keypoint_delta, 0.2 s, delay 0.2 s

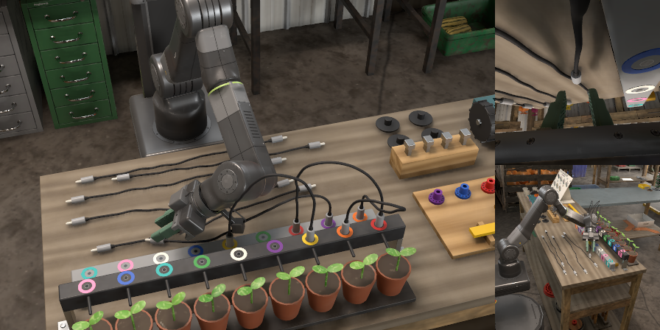R -193 1011 899, -74 67 7, -10 0 -100, 30. Base. Camera 1056, -1 68 73, 100 1 0

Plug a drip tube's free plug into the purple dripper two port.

R498501499501503501501503501 B500500500
